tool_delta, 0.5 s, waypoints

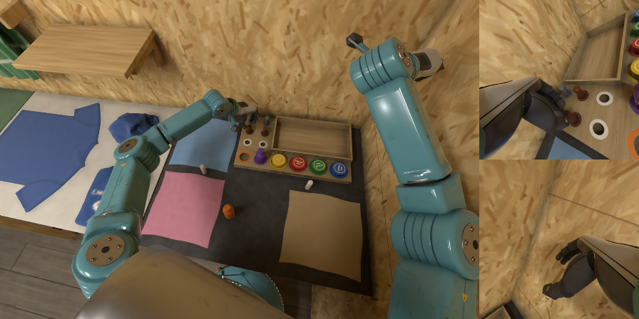R 352 378 404, 26 87 42, 93 -34 15, 58, tips 15 10 124, 21 83 126, 4 83 126. L -3 698 542, 7 100 3, -75 7 -65, 23, tips 15 -27 125, 22 -65 125, 4 -66 125. Base. Camera 781, -5 88 48, 100 6 0

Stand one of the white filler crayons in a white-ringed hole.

R500500500501499500501t500500500i500500500m499500500 L572493461499500500501t500500500i500500500m500500500 B499500500
